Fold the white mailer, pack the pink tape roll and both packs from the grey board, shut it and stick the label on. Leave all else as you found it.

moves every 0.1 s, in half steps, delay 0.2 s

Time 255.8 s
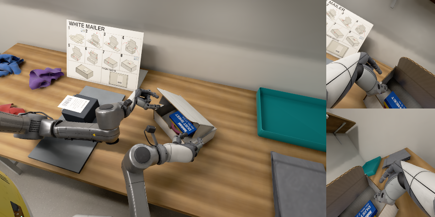C549 R532658351540544580590495457022t514525634i516578635m507547580r489544571e496670242 L497659398588544517516506401022t514476634i516421635m507453580r489457571e374665366

R528500472 L482498531
R511498485 L490498513
L495498501
hold
hold
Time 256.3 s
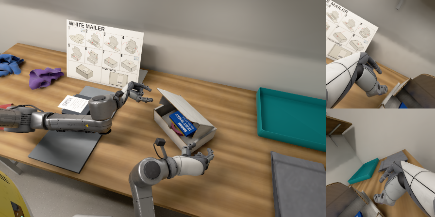C549 R539658341540544580590495457024t514523634i517579635m507547580r489544571e500669231 L490659408588544516516505401023t514477634i516421635m507453580r489457571e365661370

R501498498
hold
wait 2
R501498498
hold
hold
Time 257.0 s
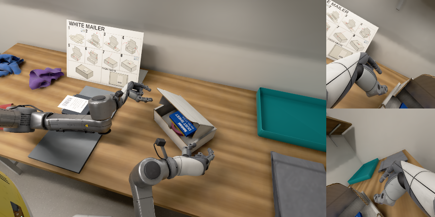C549 R540658341541544580590495457024t514523634i517579635m507547580r489544571e500669232 L490659408588544517516506401023t514477634i516421635m507453580r489457571e365661370

hold
Rt500499500i500501501
Rt499492501i501510502m499499511r500498505
Rt497481501i503520502m498514536r499501526
Rt496474500i506526500m497546550r498529553
Rt496476498i504520498m499560539r498560551
Ri505512497m502541515r501559528
